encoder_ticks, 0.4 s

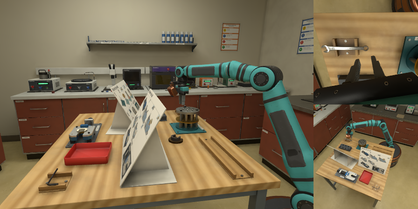R joints 59 21 73 0 86 -71, 473 -697 954, -1 1 -100, -21 98 1, 30. Base. Camera 869 603 1262, -16 -96 -23, -99 16 0
2724,2292,2876,2048,3032,1236,30,0,0,2048

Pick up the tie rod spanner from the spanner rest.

2744,2326,2838,2046,3028,677,30,0,0,2048
